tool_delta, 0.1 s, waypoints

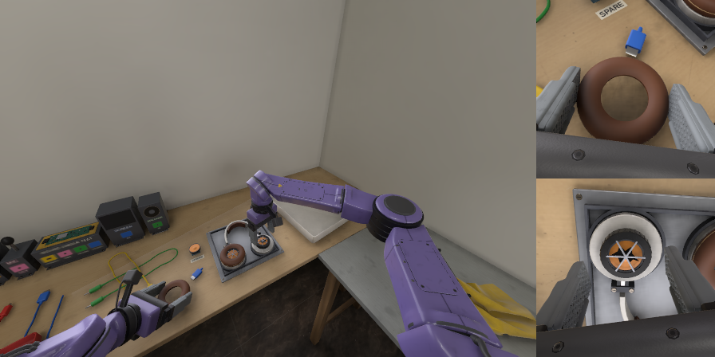R -20 502 451, 0 100 0, -73 0 -68, 72. L -266 534 267, 25 63 74, 95 0 -32, 83. Base. Camera 571, 0 51 86, 100 0 0

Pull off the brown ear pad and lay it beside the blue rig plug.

R500501500501500499500 L486500509500500500487 B500500500
